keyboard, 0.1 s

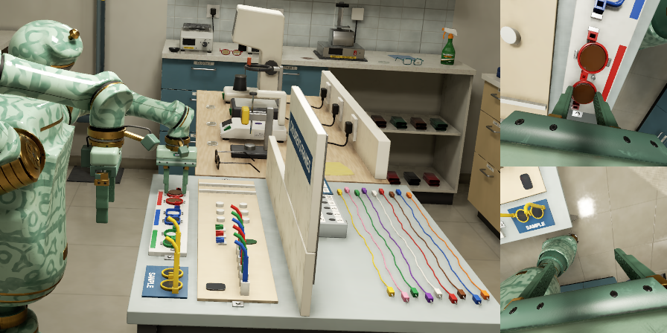R -238 524 1483, 0 100 0, 6 0 -100, 110. L -164 728 2239, 0 100 0, -100 0 -6, 39. Base. Camera 751, 2 28 96, 100 -6 0

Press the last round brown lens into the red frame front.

L> z15
